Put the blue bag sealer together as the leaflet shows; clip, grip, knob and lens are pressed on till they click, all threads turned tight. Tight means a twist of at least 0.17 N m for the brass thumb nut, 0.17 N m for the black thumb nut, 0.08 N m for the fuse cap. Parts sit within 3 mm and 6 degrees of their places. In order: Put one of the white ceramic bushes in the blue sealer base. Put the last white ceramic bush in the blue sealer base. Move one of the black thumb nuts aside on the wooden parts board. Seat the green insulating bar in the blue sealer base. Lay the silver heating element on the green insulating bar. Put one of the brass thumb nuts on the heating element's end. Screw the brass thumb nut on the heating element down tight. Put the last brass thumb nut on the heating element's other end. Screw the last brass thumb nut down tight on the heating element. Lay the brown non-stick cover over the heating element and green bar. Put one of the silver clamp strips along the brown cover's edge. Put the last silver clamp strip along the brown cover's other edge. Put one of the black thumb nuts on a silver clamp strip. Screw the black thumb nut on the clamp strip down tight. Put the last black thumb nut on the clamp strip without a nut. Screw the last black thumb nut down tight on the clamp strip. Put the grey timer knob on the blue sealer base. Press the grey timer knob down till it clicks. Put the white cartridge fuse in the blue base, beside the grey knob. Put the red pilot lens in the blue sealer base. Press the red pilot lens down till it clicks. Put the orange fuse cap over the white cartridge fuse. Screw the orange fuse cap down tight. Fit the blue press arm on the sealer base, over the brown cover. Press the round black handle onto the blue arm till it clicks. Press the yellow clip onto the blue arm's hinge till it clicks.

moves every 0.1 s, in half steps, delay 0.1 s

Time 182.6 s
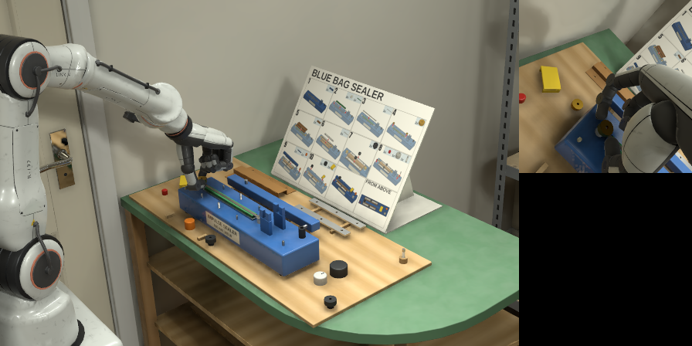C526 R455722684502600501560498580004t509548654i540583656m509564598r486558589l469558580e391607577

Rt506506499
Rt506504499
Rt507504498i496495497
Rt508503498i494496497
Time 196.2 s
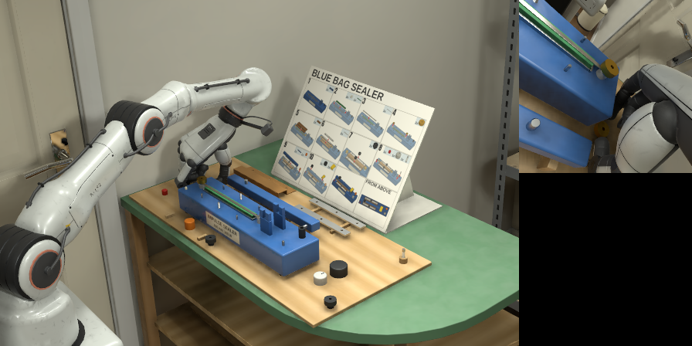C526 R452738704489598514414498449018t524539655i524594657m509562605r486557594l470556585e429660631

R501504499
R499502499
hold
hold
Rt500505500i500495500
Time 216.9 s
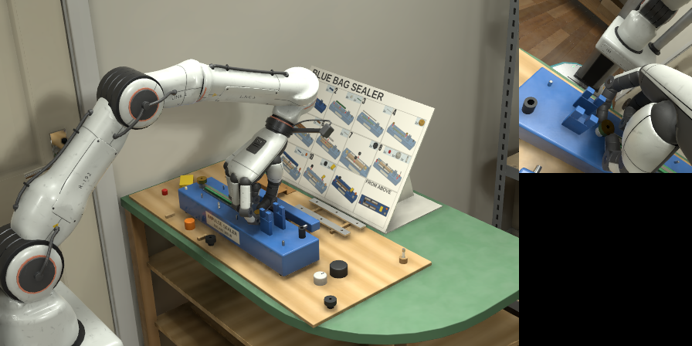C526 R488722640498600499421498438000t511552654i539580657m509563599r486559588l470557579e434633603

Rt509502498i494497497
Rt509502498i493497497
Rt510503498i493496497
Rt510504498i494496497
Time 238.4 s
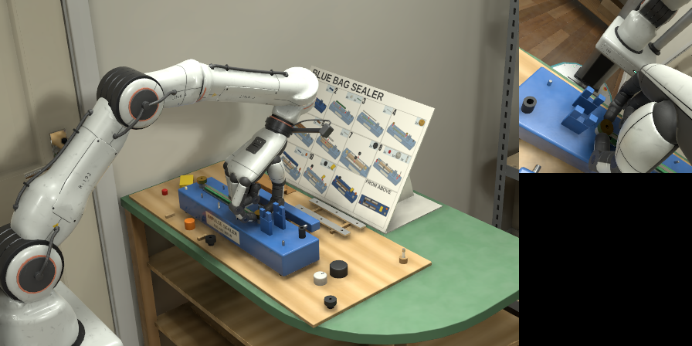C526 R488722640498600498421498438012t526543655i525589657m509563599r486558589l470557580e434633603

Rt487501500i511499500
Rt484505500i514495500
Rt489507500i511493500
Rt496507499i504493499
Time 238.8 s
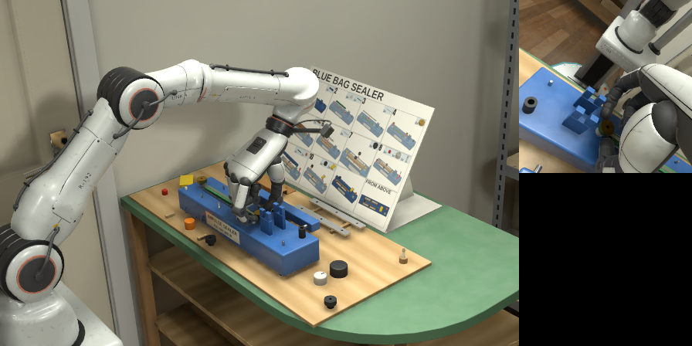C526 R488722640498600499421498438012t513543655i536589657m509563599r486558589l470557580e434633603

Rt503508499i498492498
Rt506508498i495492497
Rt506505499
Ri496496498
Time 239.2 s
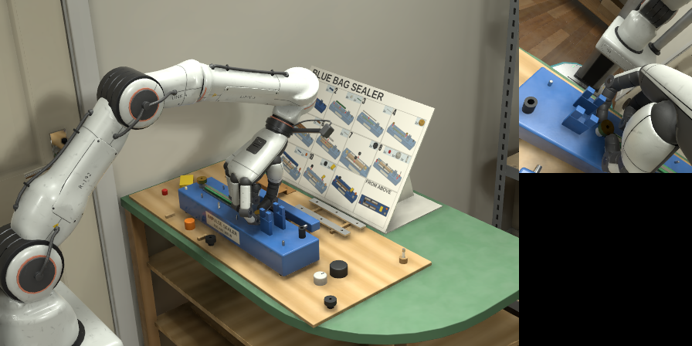C526 R488722640498600499421498438000t511551654i539581656m509563599r486558589l470557580e434633603

Rt506503499i495497498
Rt507502498i494497498
Rt509502498i494497498
Rt509503498i494497498
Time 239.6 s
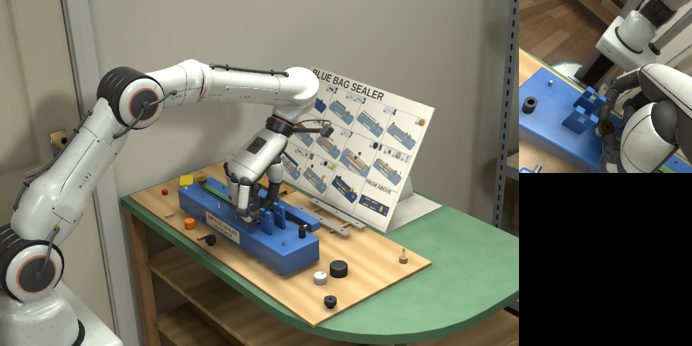C526 R488722640498600499421498438002t514549655i535583657m509563599r486558589l470557580e434633603

Rt509504498i494496498
Rt508505497i495496497
Rt507505497
Rt504498500i499502500
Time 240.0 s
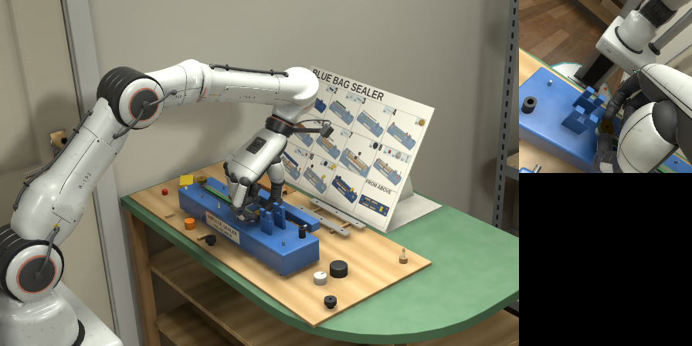C526 R488722640498600499421498438007t523546654i526586657m509563599r486558589l470557580e434633603

Rt502495500i499504500
Rt501495500i499505500
Rt496496500i502503500
Rt490500500i509500500
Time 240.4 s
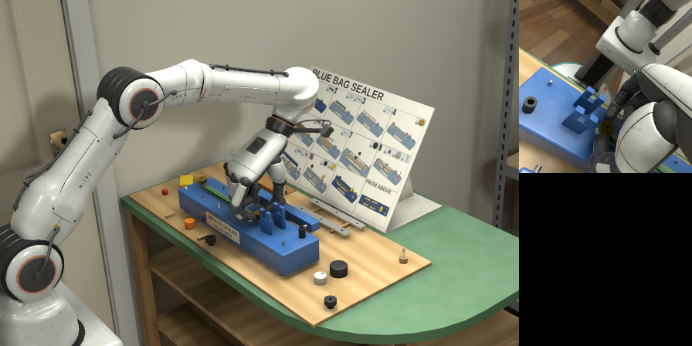C526 R488722640498600499421498438013t526542654i525590657m509563599r486558589l470557580e434633603

Rt485504500i514496500
Rt486506500i513494500
Rt493507500i507494500
Rt500508500i500493499
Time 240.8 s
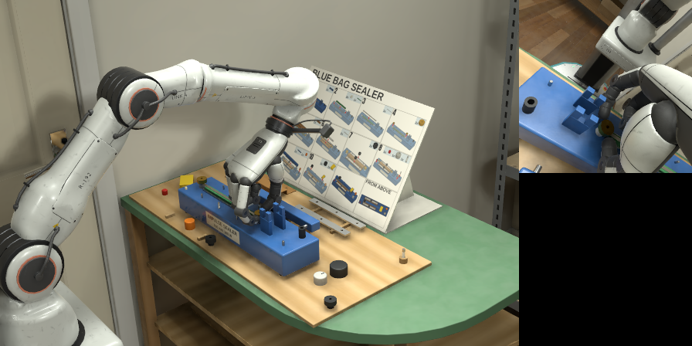C526 R488722640498600499421498438009t511545654i539587657m509563599r486558589l470557580e434633603

Rt505509499i496492498
Rt506506499i495493498
Rt505504499i496496498
Rt506503498i496497498
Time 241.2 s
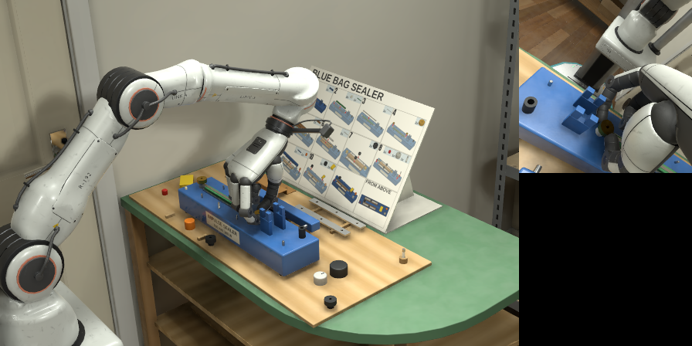C526 R488722640498600499421498438000t511552655i538581657m509563599r486558589l470557580e434633603

Rt507502498i495497498
Rt508502498i494497498
Rt509502498i494497497
Rt510503497i494497497
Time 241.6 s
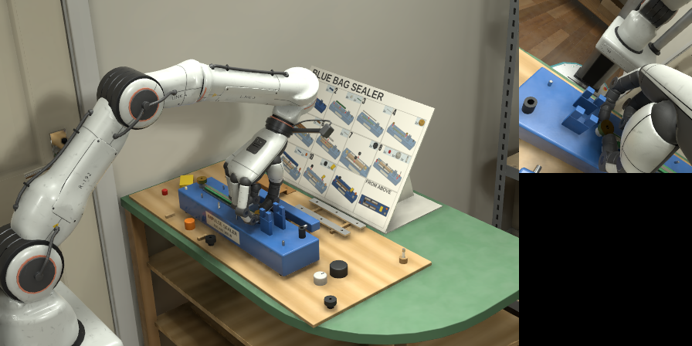C526 R488722640498600499421498438004t516548655i533584657m509563599r486558589l470557580e434633603

Rt510505497i495496497
Rt508506498
Rt504499500i497501500
Rt502497500i498503500
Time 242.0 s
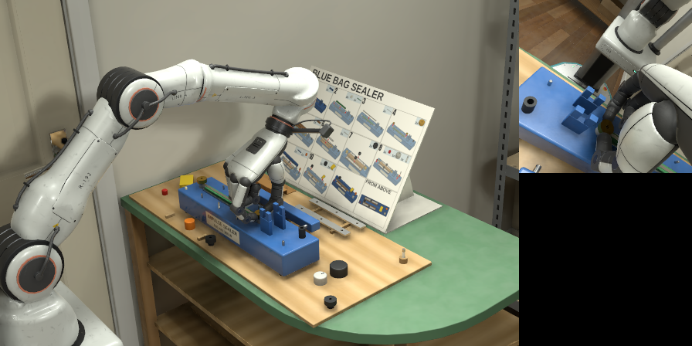C526 R488722640498600499421498438007t524546655i526586657m509563599r486558589l470557580e434633603

Rt502495500i499505500
Rt499496500i501504500
Rt493498500i507502500
Rt486502500i512498500
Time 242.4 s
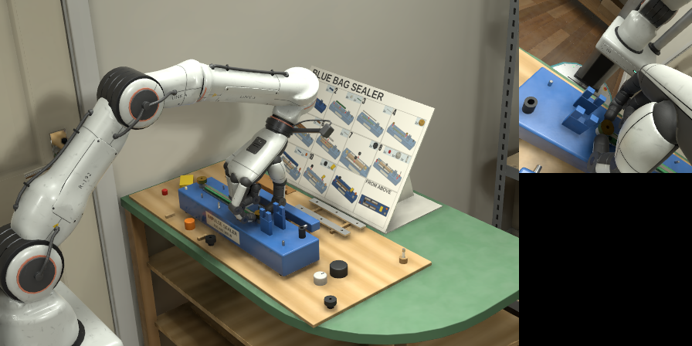C526 R488722640498600499421498438014t526541655i525591657m509563600r486558589l470557580e434633603

Rt484506500i514494500
Rt489507500i509493500
Rt497507499i502493499
Rt504508499i497492498
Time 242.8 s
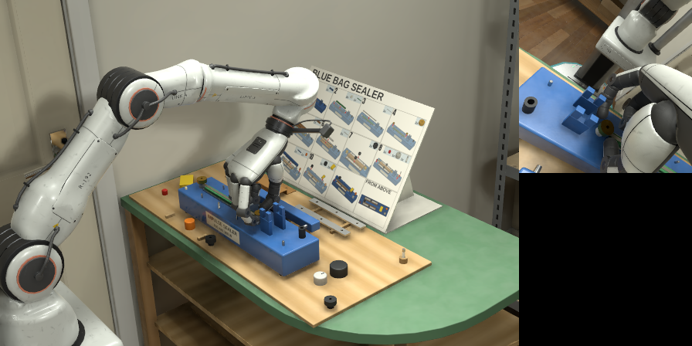C526 R488722640498600499421498438007t509546655i540586657m509563599r486558589l470557580e434633603

Rt506508498i495492497
Rt506505499i496495498
Rt506503499
Rt507502499i496497498
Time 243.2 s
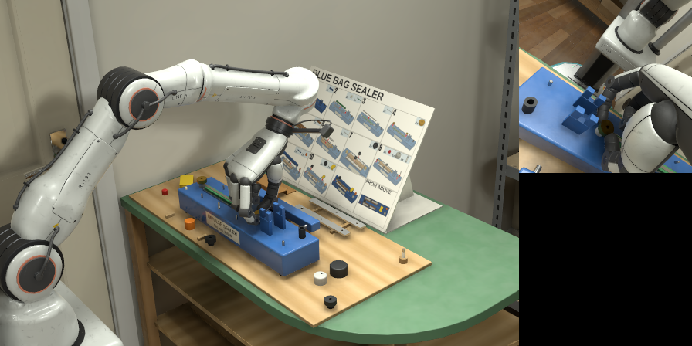C526 R488722640498600499421498438000t511552654i538581656m509563600r486558589l470557580e434633603

Rt508502498i495497498
Rt509502498i493498498
Rt510503498i493497498
Rt510504497i494496497
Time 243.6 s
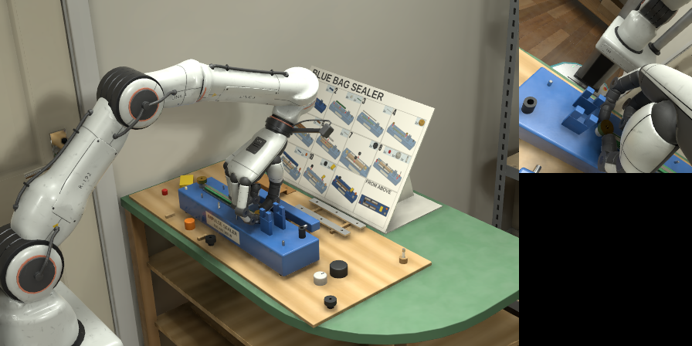C526 R488722640498600499421498438004t516548655i533584657m509563599r486558589l470557580e434633603

Rt509505497i496495497
hold
Rt503498500i498502500
Rt502495500i499505500
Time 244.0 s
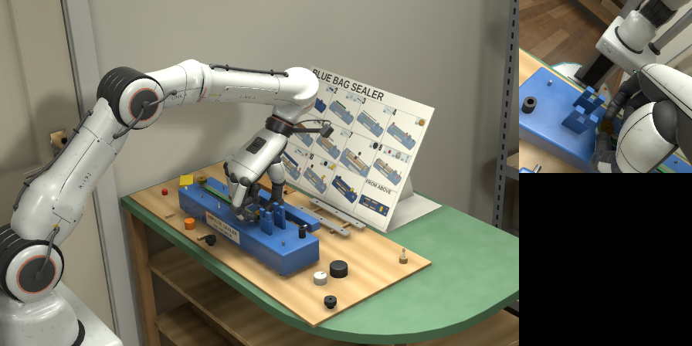C526 R488722640498600498421498438007t525546654i526586657m509563599r486558589l470557580e434633603

Rt500495500i499505500
Rt495497500i504503500
Rt488501500i510499500
Rt484505500i514495500
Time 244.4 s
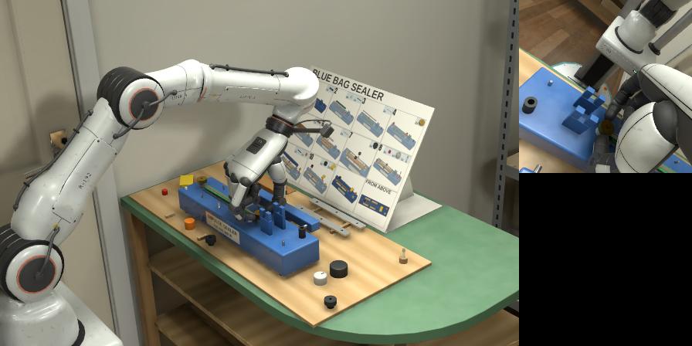C526 R488722640498600499421498438015t525541654i526591657m509563600r486558589l470557580e434633603

Rt487506500i512494500
Rt495507500i505494499
Rt502508499i499493498
Rt506509499i495492498
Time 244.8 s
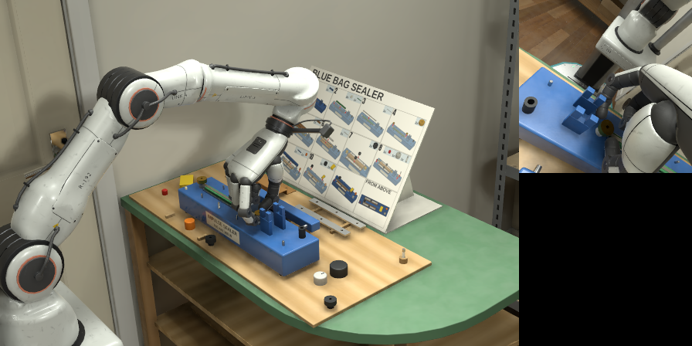C526 R488722640498600499421498438004t509548654i541584656m509563599r486558589l470557580e434633603

Rt506505499
Ri496496499
Rt506503499i496497498
Rt507502499i495497498
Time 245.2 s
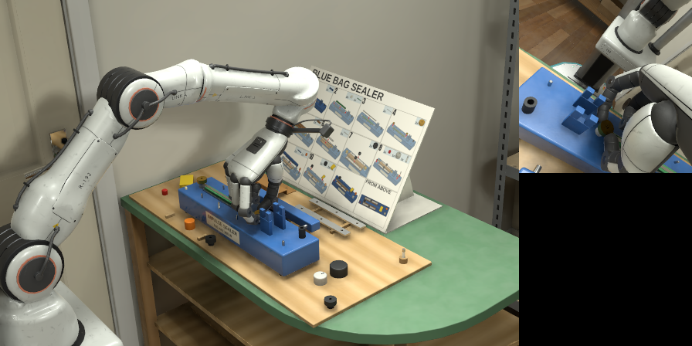C526 R488722640498600499421498438000t512551654i537582657m509563599r486558589l470557580e434633603

Rt509502498i495497498
Rt510503497i494497497
Rt510504497i494496497
Rt509505497i494496497
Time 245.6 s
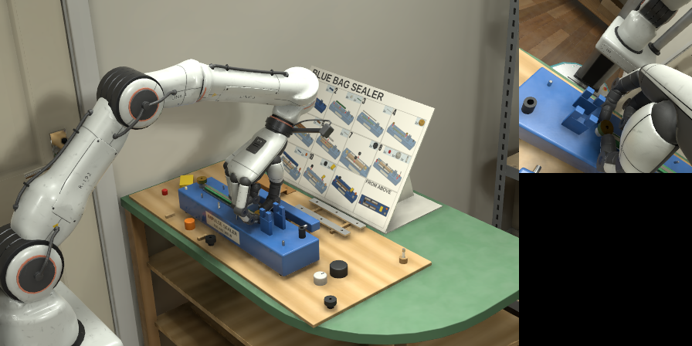C526 R488722640498600499421498438006t518547655i531585657m509563600r486558589l470557580e434633603

Rt508506498i496495498
Rt504499500i497501500
Rt503497500i499504500
Rt502495500i500505500
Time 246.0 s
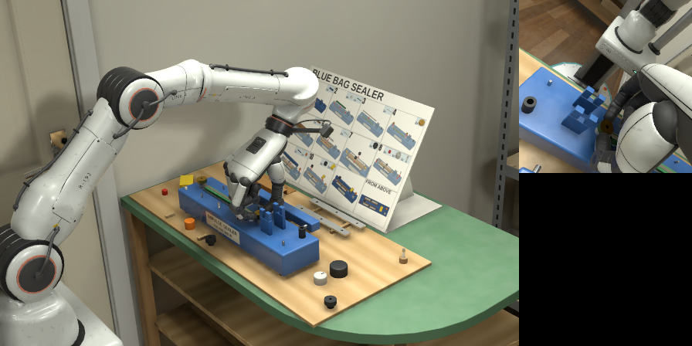C526 R488722640498600498421498438009t525545655i525587657m509563600r486558589l470557580e434633603

Rt498496500i502503500
Rt491499500i508501500
Rt485503500i513497500
Rt485506500i513494500
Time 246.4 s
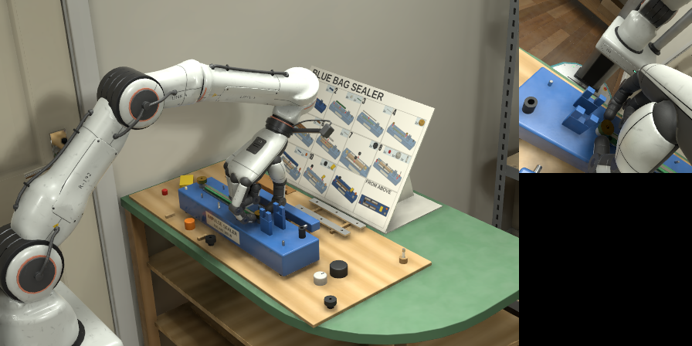C526 R488722640498600499421498438015t523541655i528591657m509563600r486558589l470557580e434633603

Rt491507500i508493500
Rt499508499i501493499
Rt504509499i496492498
Rt506508498i495493497
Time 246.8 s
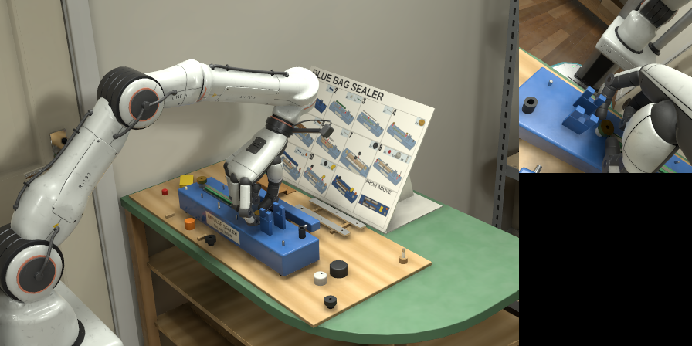C526 R488722640498600499421498438003t509549655i541583657m509563600r486558589l470557580e434633603

Rt506504499i496495498
Rt506503499i496496498
Rt507502498i495497498
Rt508502498i494497498
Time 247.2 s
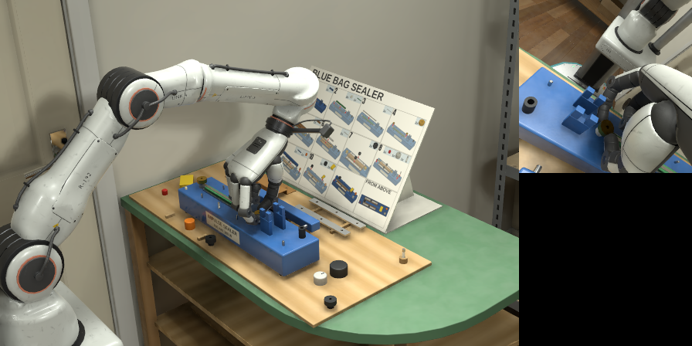C526 R488722640498600499421498438000t512551655i537582657m509563600r486558589l470557580e434633603

Rt510503498i494497498
Rt510504498i494496497
Rt510505497i494496497
Rt509506497
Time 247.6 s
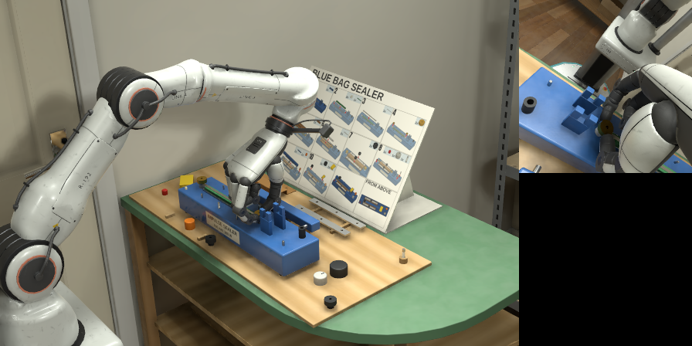C526 R488722640498600499421498438006t518547655i530585657m509563600r486558589l470557580e434633603

hold
Rt503498500i499502500
Rt502495500i499505500
Rt500495500
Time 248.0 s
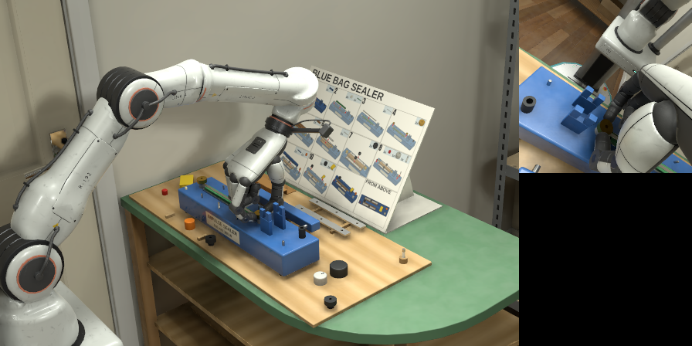C526 R488722640498600498421498438008t525545655i525587657m509563600r486558589l470557580e434633603

Rt494497500i505502500
Rt487501500i511498500
Rt484505500i514495500
Rt489507500i511494500
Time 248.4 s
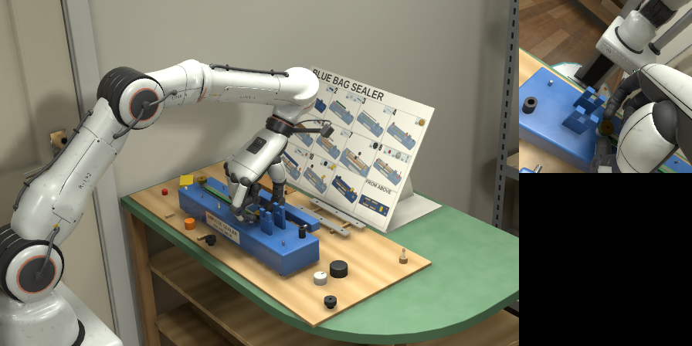C526 R488722640498600499421498438014t519541655i531591657m509563600r486558589l470557580e434633603

Rt496507499i504493499
Rt503508499i498492498
Rt505508498i495492497
Rt506505499
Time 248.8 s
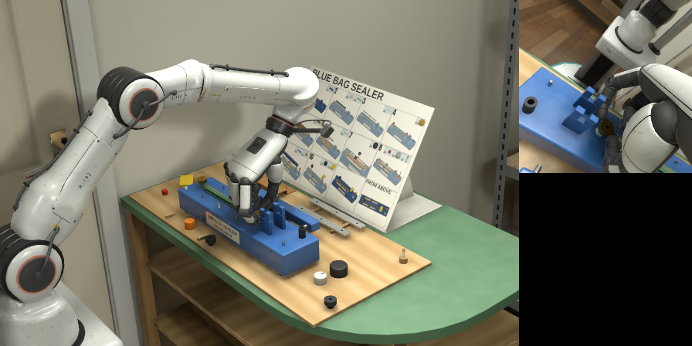C526 R488722640498600499421498438002t510550654i540582656m509563600r486558589l470557580e434633603

Ri496496498
Rt507503499i496496498
Rt507503498i494497498
Rt509503498i494497498
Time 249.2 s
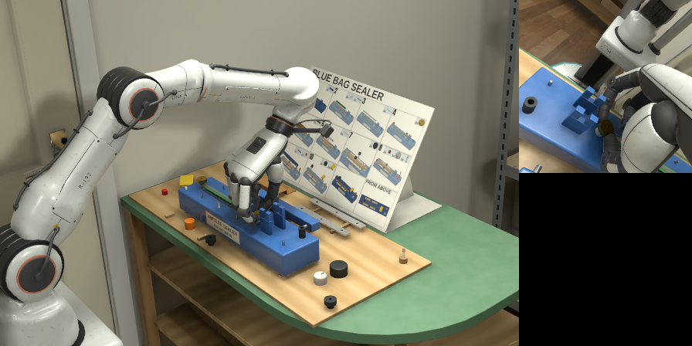C526 R488722640498600499421498438002t513550655i537582657m509563599r486558589l470557580e434633603

Rt509503497i493497497
Rt509504497i494496497
Rt508505497i495495497
Rt507506498
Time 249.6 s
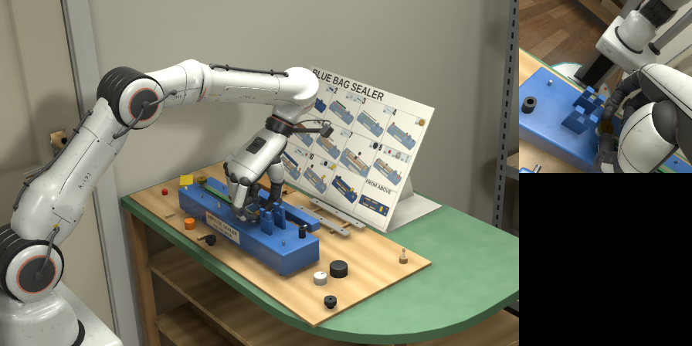C526 R488722640498600499421498438007t522546654i527586657m509563600r486558589l470557580e434633603

Rt503498500i498501500
Rt502495500i499505500
Rt501495500i499505500
Rt496496500i503504500
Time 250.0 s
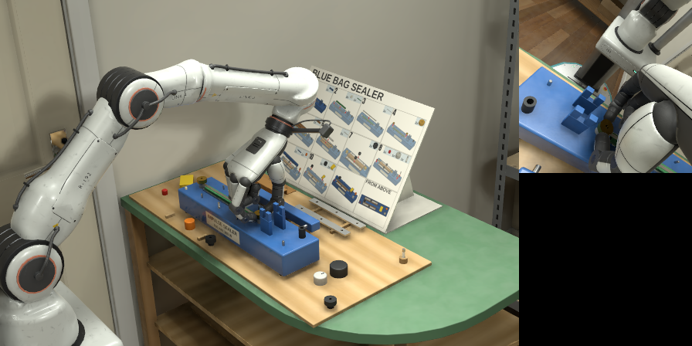C526 R488722640498600498421498438010t526544654i525588657m509563600r486558589l470557580e434633603

Rt489500500i509500500
Rt485504500i514496500
Rt486506500i513494500
Rt493507500i506494500
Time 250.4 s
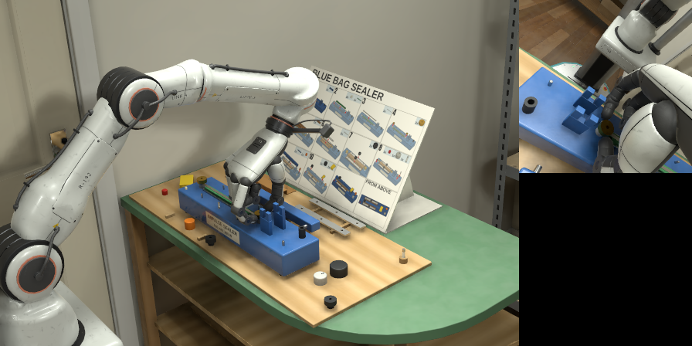C526 R488722640498600499421498438011t513543654i537589657m509563600r486558589l470557580e434633603

Rt500508500i499493499
Rt505509499i495492498
Rt507506499i496493498
hold
